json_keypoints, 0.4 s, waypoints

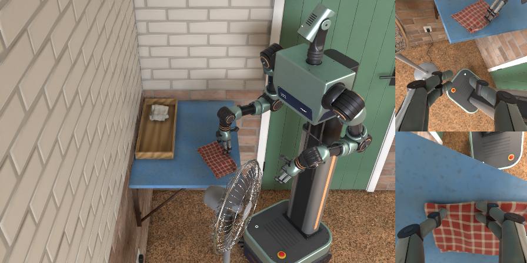R 305 -290 840, -1 -10 -99, 11 99 -10, 53, tips 0 -35 146, 12 35 145, -12 34 145. L 248 104 941, 17 -54 -82, -80 -56 20, 30, tips 0 24 146, 12 -23 147, -12 -23 147. Base. Camera 1283 1107 2322, -40 -67 -63, -86 51 -1
{"right": {"points": [306.1, -277.3, 959.3, 301.0, -325.5, 843.6, 309.2, -253.5, 836.2], "thumb": [0.0, -35.4, 145.5], "index": [11.5, 34.7, 145.4], "middle": [-11.5, 34.4, 145.4]}, "left": {"points": [228.0, 168.3, 1040.4, 228.2, 89.6, 946.5, 268.2, 117.6, 936.4], "thumb": [0.0, 24.0, 145.6], "index": [11.5, -22.9, 146.6], "middle": [-11.5, -23.1, 146.7]}, "base": [0.0, 0.0, 0.000]}

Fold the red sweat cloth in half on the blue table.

{"right": {"points": [305.0, -285.3, 957.5, 298.0, -345.9, 842.2, 309.6, -244.4, 833.7], "thumb": [0.0, -42.3, 145.4], "index": [11.5, 55.8, 144.1], "middle": [-11.5, 56.5, 144.1]}, "left": {"points": [228.5, 168.6, 1040.2, 228.7, 89.8, 946.3, 268.7, 117.9, 936.1], "thumb": [0.0, 24.5, 145.7], "index": [11.5, -23.3, 146.1], "middle": [-11.5, -22.9, 146.8]}}
